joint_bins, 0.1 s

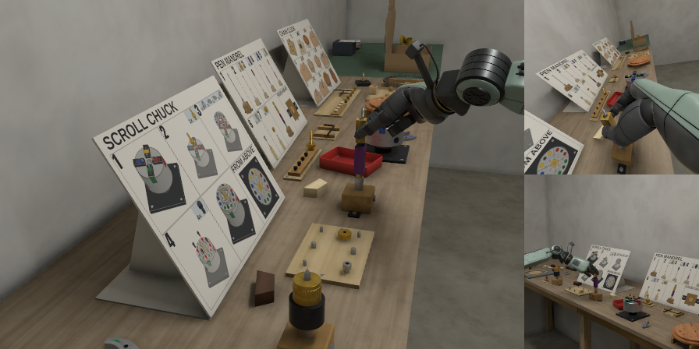R joints 26 0 101 -39 -56 111, 560 -343 169, 74 -25 -63, -34 -94 -3, 6, tips 20 38 148, 22 73 150, 8 54 76, -14 52 67. Torso joints 785. Base. Camera 768 598 468, -1 -92 -38, -100 2 -2

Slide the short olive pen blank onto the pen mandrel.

128 128 128 128 128 128 14 128 127 128 128 128 128 128 128 128 128 128 128 128 128 128 128
